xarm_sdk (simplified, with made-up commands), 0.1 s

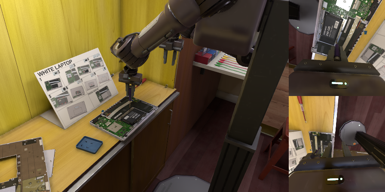R 322 -172 1047, 0 -1 -100, -99 -16 0, 32. L 457 -24 879, 0 0 -100, 97 24 0, 15. Base. Camera -99 800 1501, 42 -73 -54, -85 -52 5
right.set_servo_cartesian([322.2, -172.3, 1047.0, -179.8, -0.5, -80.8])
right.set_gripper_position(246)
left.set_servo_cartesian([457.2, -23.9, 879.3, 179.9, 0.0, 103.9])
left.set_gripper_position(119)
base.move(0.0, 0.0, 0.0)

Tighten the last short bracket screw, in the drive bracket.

right.set_servo_cartesian([322.1, -172.2, 1047.0, -179.8, -0.6, -80.8])
left.set_servo_cartesian([457.2, -23.8, 878.4, 180.0, 0.2, 128.2])
left.set_gripper_position(0)
base.move(-0.1, 0.0, 0.0)
